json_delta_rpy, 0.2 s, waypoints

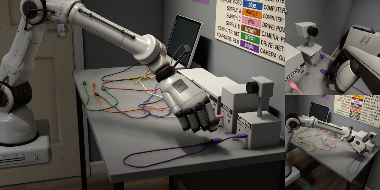R 651 -445 850, 41 8 -91, 18 -98 0, 11, tips 25 43 155, 25 90 157, 8 62 105, -14 57 94, -31 55 85. Base. Camera 195 -1502 1327, 23 92 -31, 97 -24 -1

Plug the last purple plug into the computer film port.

{"arm": {"position": {"x": -0.2, "y": -3.0, "z": -1.7}, "rotation": {"roll": -0.3, "pitch": -0.2, "yaw": -0.1}, "thumb": {"thumb_x": 0.1, "thumb_y": 0.1, "thumb_z": 0.0}, "index": {"index_x": 0.6, "index_y": 0.1, "index_z": -0.1}, "middle": {"middle_x": -0.1, "middle_y": 0.0, "middle_z": 0.2}, "ring": {"ring_x": -0.1, "ring_y": 0.7, "ring_z": -0.7}, "little": {"little_x": 0.7, "little_y": -0.4, "little_z": -0.4}}, "base": {"forward": 0.0, "left": -0.7, "turn_left": 0.0}}
